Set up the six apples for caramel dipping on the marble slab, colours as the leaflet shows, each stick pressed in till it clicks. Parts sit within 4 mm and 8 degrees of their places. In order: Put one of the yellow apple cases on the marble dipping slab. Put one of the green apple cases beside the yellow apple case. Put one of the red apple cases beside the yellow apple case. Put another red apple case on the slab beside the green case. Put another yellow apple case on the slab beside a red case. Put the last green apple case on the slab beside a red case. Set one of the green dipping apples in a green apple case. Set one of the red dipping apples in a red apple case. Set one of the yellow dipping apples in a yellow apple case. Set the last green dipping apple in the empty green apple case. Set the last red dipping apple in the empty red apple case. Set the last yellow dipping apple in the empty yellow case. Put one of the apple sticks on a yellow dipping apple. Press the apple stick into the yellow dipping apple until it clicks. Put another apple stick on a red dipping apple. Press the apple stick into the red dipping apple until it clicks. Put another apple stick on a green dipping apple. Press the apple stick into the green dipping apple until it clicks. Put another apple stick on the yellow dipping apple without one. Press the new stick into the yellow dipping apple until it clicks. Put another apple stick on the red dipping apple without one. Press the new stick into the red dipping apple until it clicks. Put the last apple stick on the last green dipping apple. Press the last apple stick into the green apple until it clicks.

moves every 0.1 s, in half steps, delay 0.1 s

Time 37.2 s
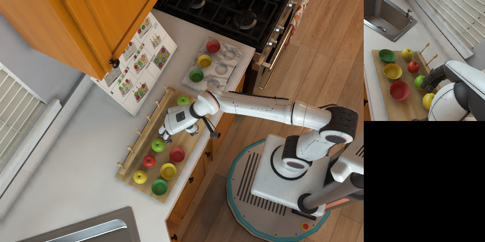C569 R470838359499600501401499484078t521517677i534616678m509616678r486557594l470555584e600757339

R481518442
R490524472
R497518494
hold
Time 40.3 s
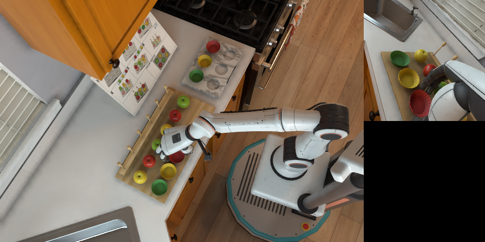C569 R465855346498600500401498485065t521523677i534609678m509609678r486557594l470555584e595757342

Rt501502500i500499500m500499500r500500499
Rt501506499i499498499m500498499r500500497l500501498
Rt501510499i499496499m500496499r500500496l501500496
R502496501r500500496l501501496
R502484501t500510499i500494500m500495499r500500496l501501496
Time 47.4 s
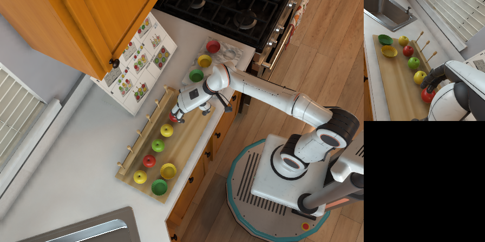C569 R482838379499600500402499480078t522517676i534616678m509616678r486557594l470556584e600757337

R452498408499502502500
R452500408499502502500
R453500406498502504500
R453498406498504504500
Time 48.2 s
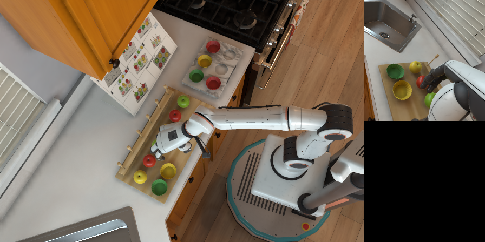C569 R461838338499600500401499483078t522517676i534616678m509616678r486557594l470556584e596757342

R465516434
R480524462
R493522487
hold
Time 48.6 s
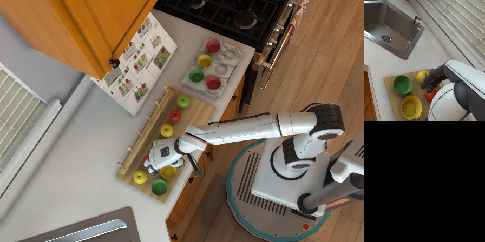C569 R456843328499600501401499484078t522517676i534616678m509616678r486557594l470556584e590757342

hold
R502498501
hold
R502512501
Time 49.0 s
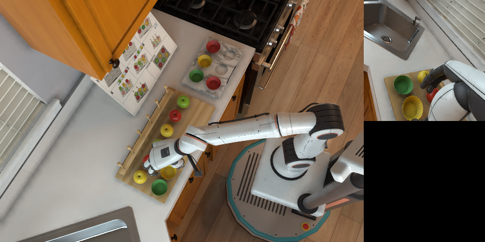C569 R456843328498600500401498484078t522517676i534616678m509616678r486557594l470556584e590757342

R501532503
R501546503
R501544503
R502534501
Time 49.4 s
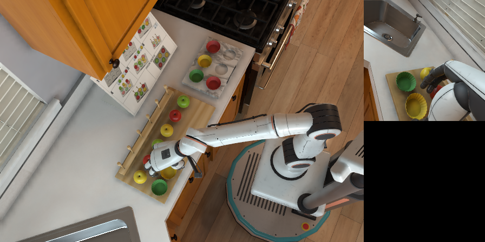C569 R455850328498600500401498484078t522517676i534616678m509616678r486557594l470556584e588757342

R501520503
R502510501
hold
hold
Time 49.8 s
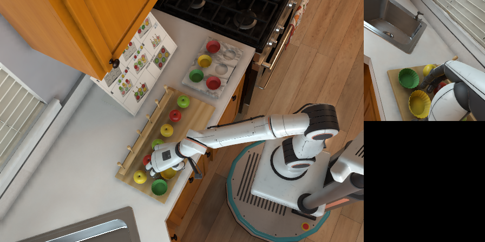C569 R455855328498600500401498484078t522517676i534616678m509616678r486557594l470556584e587757342

hold
hold
hold
R503498504
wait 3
R502500501t499505500i500494499m500494499
R500502500i500490499
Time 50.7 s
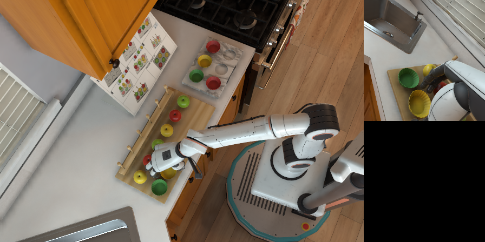C569 R455855329498600500401498484078t522517676i534616678m509616678r486557594l470556584e587757342

Rt500505500i500495500m500495500
Rt500504500i500496500m500496500
Rt500504500m500496500
Rt500499500i499500500
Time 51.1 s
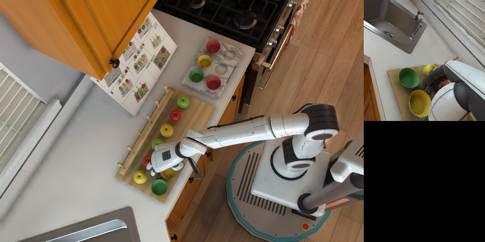C569 R455855329498600500401498484066t521522676i534609678m509609678r486557594l470556584e586757342

Rt500503500i499499500m500499500r500500499
Rt501507499i499497500m500499499r500500496l501501497
Rt501511499i500495500m500497499l501501496
R502496501t501509499r500500496
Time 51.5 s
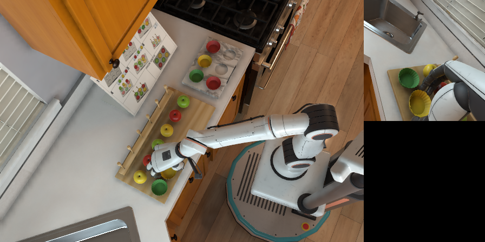C569 R455855329498600500401498484063t521523677i533608678m509608678r486557592l470556584e586757342

R504482502t500509499i500494499m500495499r500500496l501501496
R504464505t500509499i499493499r500500496
R509440516r500501496l500501497
R519428533r500501496l500500497
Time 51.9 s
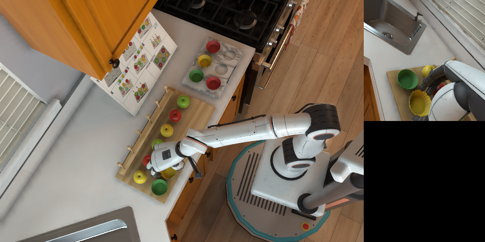C569 R456851329498600500401498484061t521525676i534607678m509607677r486557587l470557578e588757342

R534446559
R548476585500498500500t501510499r500501496l500501497
R554496595
R554498599
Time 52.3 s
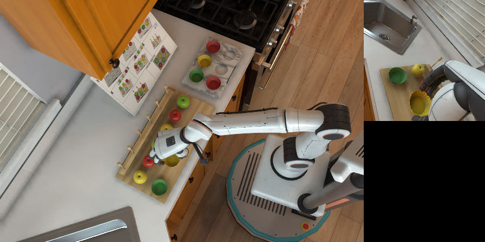C569 R462841341497600500401497483061t521524676i533607678m509607677r486558583l470558575e597757342

R552500598499498497500r499502498l500501498
R553502596
R553502596501498498500
R554502599
